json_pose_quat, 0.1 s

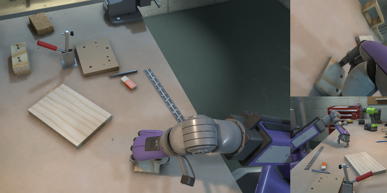R 449 325 15, 10 -28 -95, 94 35 0, 35, tips 14 9 122, 15 84 123, 7 35 85, -9 31 77, -18 32 69. Camera 248 736 761, 30 -61 -74, -89 -45 0
{"arm": {"position": [0.449, 0.325, 0.015], "rotation": [0.124, 0.563, 0.812, -0.087], "gripper": 0.035, "thumb": [0.014, 0.009, 0.122], "index": [0.015, 0.084, 0.123], "middle": [0.007, 0.035, 0.085], "ring": [-0.009, 0.031, 0.077], "little": [-0.018, 0.032, 0.069]}}

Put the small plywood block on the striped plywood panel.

{"arm": {"position": [0.449, 0.325, 0.014], "rotation": [0.124, 0.563, 0.812, -0.086], "gripper": 0.019, "thumb": [0.016, 0.025, 0.120], "index": [0.016, 0.068, 0.122], "middle": [0.007, 0.033, 0.081], "ring": [-0.009, 0.030, 0.073], "little": [-0.016, 0.031, 0.065]}}
